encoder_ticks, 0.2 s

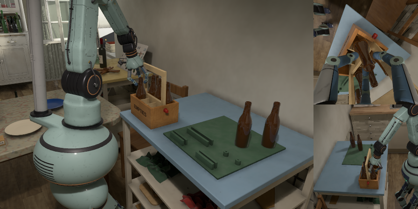R joints -7 -1 132 -20 29 47, 380 7 201, 27 -13 -95, 88 -38 30, 40, tips 0 -28 147, 25 14 147, -24 14 146. Torso joints 292. Base. Camera -635 -735 596, 78 49 -39, 53 -85 1
1968,2032,3550,1816,2383,2583,40,0,-28,147,25,14,147,-24,14,146,292,0,0,2048

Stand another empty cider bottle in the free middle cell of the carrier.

1965,2002,3538,1837,2423,2559,42,0,-30,147,26,15,147,-26,15,146,292,0,0,2048
